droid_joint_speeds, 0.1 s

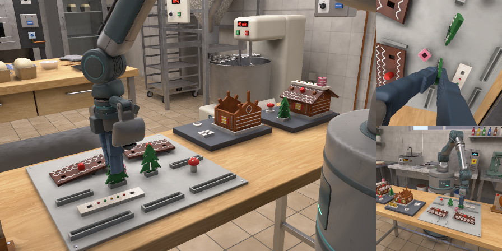R joints -1 54 90 0 36 -55, 635 13 879, -1 0 -100, -84 55 0, 6. Torso joints 277. Base. Camera 186 632 1236, 36 -87 -33, -93 -37 -3

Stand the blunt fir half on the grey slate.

[0.01, -0.01, -0.01, 0.00, 0.02, -0.01, 0.94, 0.000, 0.000, 0.000, 0.00]
